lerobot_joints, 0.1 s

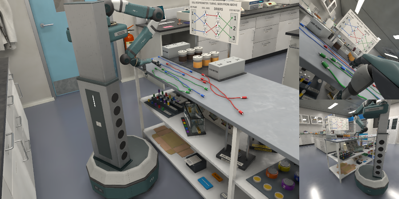R joints 33 98 132 -115 2, 307 -140 841, 41 -24 -88, 72 -51 47, 96, tips 15 -12 123, 21 106 124, 4 106 125. Torso joints 826. Base. Camera -1040 -1136 1437, 71 55 -44, 58 -81 -8
{"j1.pos": 32.9, "j2.pos": 97.5, "j3.pos": 132.1, "j4.pos": -115.0, "j5.pos": 2.4, "grip.pos": 100, "thumb_x.pos": 15.0, "thumb_y.pos": -12.0, "thumb_z.pos": 123.1, "index_x.pos": 21.2, "index_y.pos": 105.6, "index_z.pos": 124.3, "middle_x.pos": 4.0, "middle_y.pos": 106.3, "middle_z.pos": 125.3, "t1.pos": 825.9, "forward.pos": 0.0, "left.pos": 0.0, "turn_left.pos": 0.0}

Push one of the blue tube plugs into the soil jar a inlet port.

{"j1.pos": 32.9, "j2.pos": 97.0, "j3.pos": 132.8, "j4.pos": -115.1, "j5.pos": 2.4, "grip.pos": 100, "thumb_x.pos": 15.0, "thumb_y.pos": -12.0, "thumb_z.pos": 123.1, "index_x.pos": 21.2, "index_y.pos": 105.6, "index_z.pos": 124.3, "middle_x.pos": 4.0, "middle_y.pos": 106.3, "middle_z.pos": 125.3, "t1.pos": 802.9, "forward.pos": 0.0, "left.pos": 0.0, "turn_left.pos": 0.0}
